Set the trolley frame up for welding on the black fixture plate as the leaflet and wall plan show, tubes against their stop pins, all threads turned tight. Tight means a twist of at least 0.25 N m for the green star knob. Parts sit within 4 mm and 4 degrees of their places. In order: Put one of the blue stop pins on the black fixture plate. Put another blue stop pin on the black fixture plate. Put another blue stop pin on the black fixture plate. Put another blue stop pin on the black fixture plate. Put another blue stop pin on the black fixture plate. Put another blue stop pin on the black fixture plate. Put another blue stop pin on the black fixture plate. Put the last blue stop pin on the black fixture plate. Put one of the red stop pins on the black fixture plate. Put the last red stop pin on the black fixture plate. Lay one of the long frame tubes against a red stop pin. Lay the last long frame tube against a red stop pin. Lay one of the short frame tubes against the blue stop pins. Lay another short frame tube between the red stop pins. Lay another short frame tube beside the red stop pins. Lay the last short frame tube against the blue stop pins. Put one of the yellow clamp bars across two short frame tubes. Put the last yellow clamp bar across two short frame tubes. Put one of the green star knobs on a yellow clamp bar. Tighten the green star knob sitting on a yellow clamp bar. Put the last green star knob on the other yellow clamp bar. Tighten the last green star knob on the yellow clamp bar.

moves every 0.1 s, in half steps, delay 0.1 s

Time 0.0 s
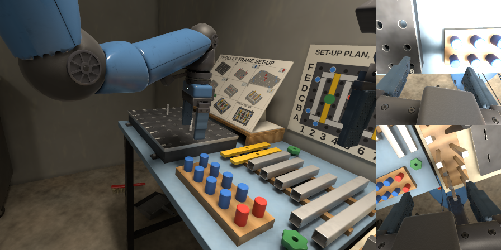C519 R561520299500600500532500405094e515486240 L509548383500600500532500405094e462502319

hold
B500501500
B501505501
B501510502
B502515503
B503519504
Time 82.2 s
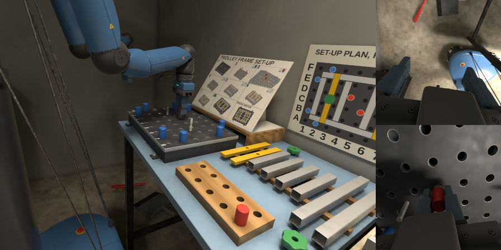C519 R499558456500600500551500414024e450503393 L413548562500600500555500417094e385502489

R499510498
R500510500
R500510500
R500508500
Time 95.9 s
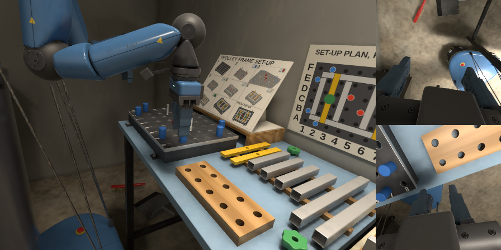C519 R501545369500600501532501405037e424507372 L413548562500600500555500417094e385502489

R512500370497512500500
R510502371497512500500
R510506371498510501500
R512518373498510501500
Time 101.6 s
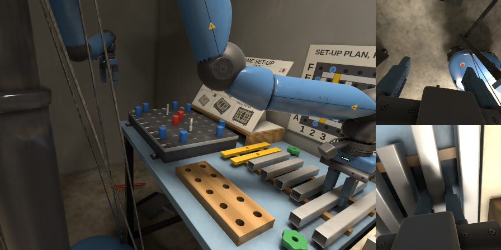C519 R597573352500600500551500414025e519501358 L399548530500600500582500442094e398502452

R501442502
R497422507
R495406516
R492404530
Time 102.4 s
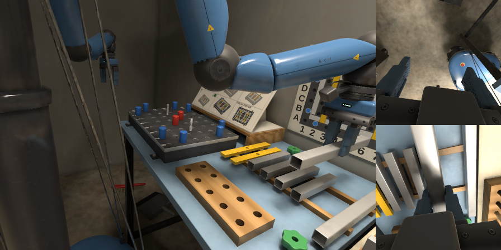C519 R595544364500600500550500414025e517502361 L399548530500600500582500442094e398502452

R464496600502522499500
R463496599502530499500
R457498598501534502500
R453498596501534502500
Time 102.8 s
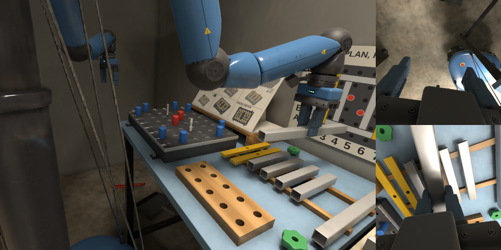C519 R587543389500600499532499405025e512503368 L399548530500600500582500442094e399502452

R448498592502534499500
R441498589502534499500
R435498584500534500500
R429496579501534502500
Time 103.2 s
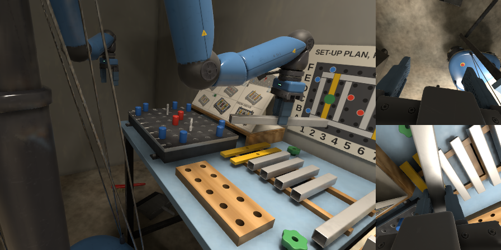C519 R575543409500600499505499400025e506504372 L399548530500600500582500442094e399502452

R422496574503534500500
R419498569502534499500
R414498562500534500500
R408498554501534502500
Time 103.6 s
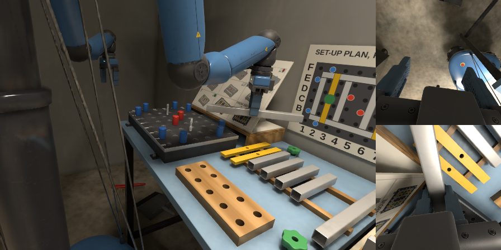C519 R560543423501600499482500402025e501505373 L399548530500600500582500442094e398502452

R405498547503534500500
R401498540501534502500
R397498532501534502500
R397498525501534502500
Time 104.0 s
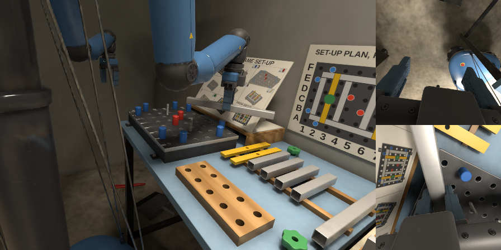C519 R539543434500600500456500410025e495506372 L399548530500600500582500442094e399502452

R395498519501534502500
R393498513500534500500
R393498506500534500500
R394498500501534502500
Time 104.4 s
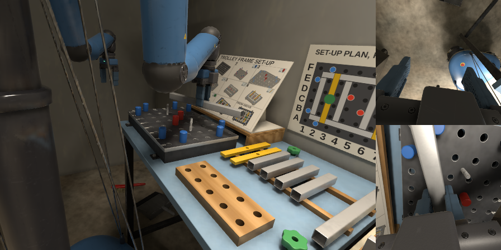C519 R516543438501600499434500425025e489507367 L399548530500600500582500442094e399502452

R393498496501534502500
R394500493501532502500
R395504488501522502500
R402514487501510502500
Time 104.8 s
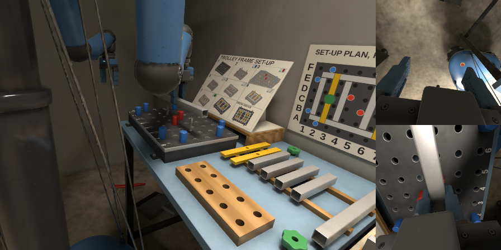C519 R490543438501600500416500446025e486507361 L399548530500600500582500442094e399502452

R430548489
R463580493
R485578496
R497558500
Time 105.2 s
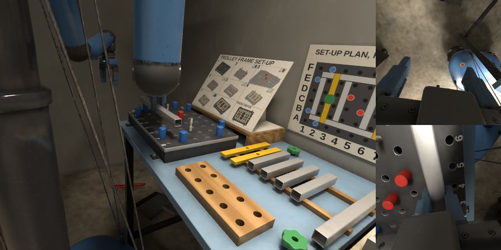C519 R477553436500600500414500449025e487507358 L399548530500600500582500442094e398502452

R500530500
R500508500500502500500
hold
hold
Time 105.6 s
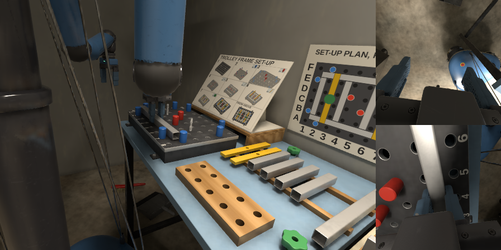C519 R477562436500600500414500449025e487507357 L399548530500600500582500442094e399502452

hold
R498498497
R496502495
R496502495
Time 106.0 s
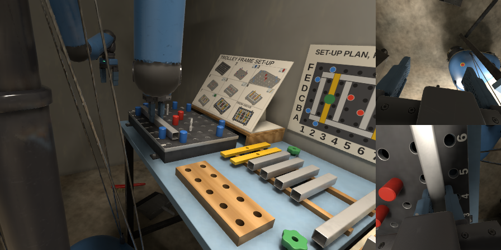C519 R476562435500600500414500449025e487507356 L399548530500600500582500442094e398502452

R494502495
R494500495
R495500496
R498502497
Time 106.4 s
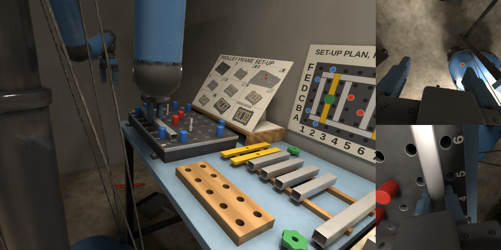C519 R475563435500600500414500449025e487507356 L399548530500600500582500442094e399502452

R498504497
R498504497
hold
hold
R500496500500500500500
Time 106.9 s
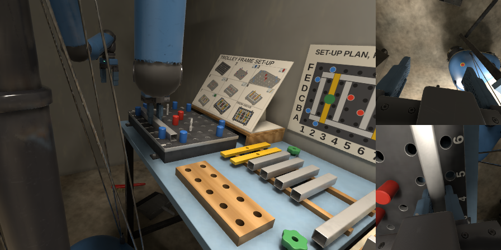C519 R475563435500600500414500449025e487507356 L399548530500600500582500442094e399502452

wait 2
R499498498
R499500498500500500512
R498504497
hold
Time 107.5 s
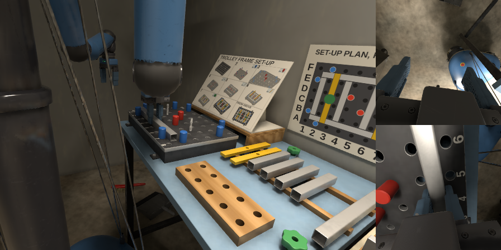C519 R475563435500600500414500449025e487507356 L399548530500600500582500442094e398502452

hold
hold
R499502498
R500490497
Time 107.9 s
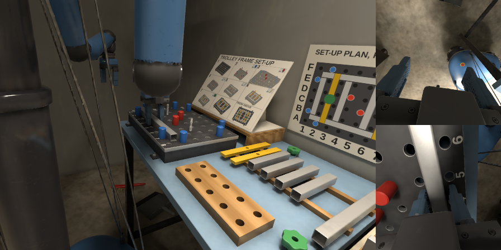C519 R475564434500600500414500449037e487507356 L399548530500600500582500442094e398502452

R503466498
R517446493500494500500
R554440478500484500500
R589450463500474500500
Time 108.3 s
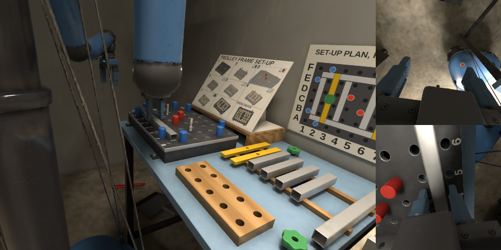C519 R476557434500600500415500447037e487507355 L399548530500600500582500442094e398502452

R606472452500466500500
R613492445499464498500
R611500439499464498500
R609500436499462498500
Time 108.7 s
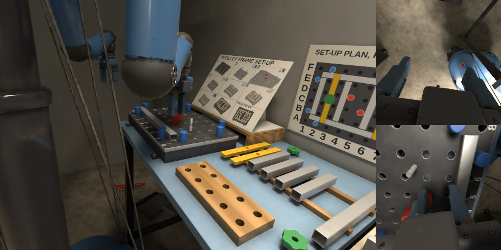C519 R498550424500600501429500429037e484506347 L399548530500600500582500442094e398502452

R608500431499462498500
R604502425499464498500
R601502422499464498500
R598500417498462497500
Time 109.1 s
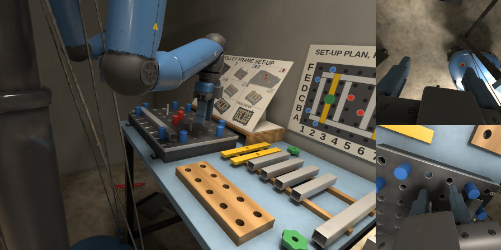C519 R524550406499600501455500411037e474505347 L399548530500600500582500442094e398502452

R594500412498462497500
R591502407499464498500
R586502403499464498500
R582500401499462498500
